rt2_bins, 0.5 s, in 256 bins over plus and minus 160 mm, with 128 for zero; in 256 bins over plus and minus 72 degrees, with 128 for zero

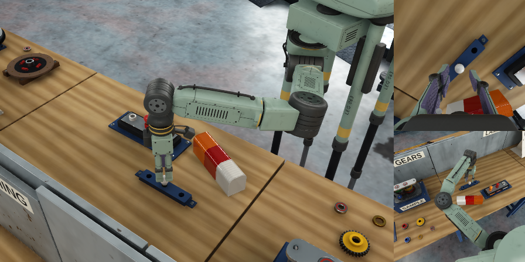R 791 8 925, 0 0 -100, -52 -85 0, 44. Base. Camera 1209 672 1744, -47 -59 -66, -78 62 1

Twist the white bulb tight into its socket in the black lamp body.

0 127 128 117 128 129 128 177 128 128 128
